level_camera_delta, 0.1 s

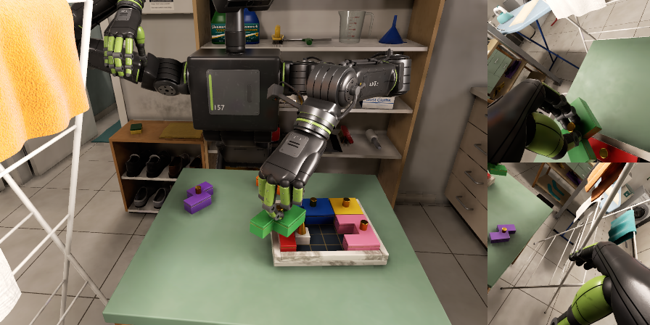R -279 165 838, 0 100 0, -10 0 -100, 96, tips 15 -12 123, 21 106 124, 4 106 125, -13 107 122, -28 104 102. L 54 330 451, -1 100 0, 69 1 72, 7, tips 15 -32 124, 24 -54 125, 6 -54 125, -10 -42 58, -22 -41 53. Base. Camera 446, -1 47 88, 100 2 0

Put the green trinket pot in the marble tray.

R500500500 L533500514500529500493t501494498i499504498m501503499r500500500l500500500 B500500500
